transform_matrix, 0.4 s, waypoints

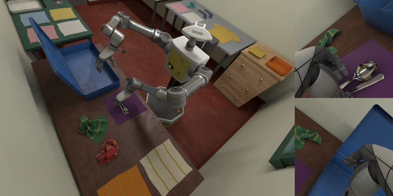R 652 -215 1036, 0 0 -100, 100 0 0, 100, tips 9 -6 134, 25 109 136, 6 111 135, -11 109 131. L 659 -19 818, 0 0 -100, -100 0 0, 36, tips 14 -25 134, 26 -77 135, 7 -77 135, -11 -44 71. Base. Camera 905 474 1776, -40 -36 -84, -81 58 14
right matrix: -0.001 1.000 -0.003 0.652 1.000 0.001 0.000 -0.215 0.000 -0.003 -1.000 1.036; gripper: 0.100; thumb: 0.009 -0.006 0.134; index: 0.025 0.109 0.136; middle: 0.006 0.111 0.135; ring: -0.011 0.109 0.131
left matrix: 0.004 -1.000 0.001 0.659 -1.000 -0.004 -0.002 -0.019 0.002 -0.001 -1.000 0.818; gripper: 0.036; thumb: 0.014 -0.025 0.134; index: 0.026 -0.077 0.135; middle: 0.007 -0.077 0.135; ring: -0.011 -0.044 0.071
base: 0.000 0.000 0.000

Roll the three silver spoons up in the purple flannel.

right matrix: 0.000 1.000 -0.001 0.665 1.000 0.000 -0.001 -0.199 -0.001 -0.001 -1.000 1.014; gripper: 0.085; thumb: 0.011 0.002 0.134; index: 0.025 0.101 0.135; middle: 0.006 0.100 0.135; ring: -0.011 0.100 0.131
left matrix: -0.003 -1.000 -0.001 0.662 -1.000 0.003 -0.008 -0.004 0.008 0.001 -1.000 0.844; thumb: 0.014 -0.026 0.134
base: -0.001 0.001 0.001
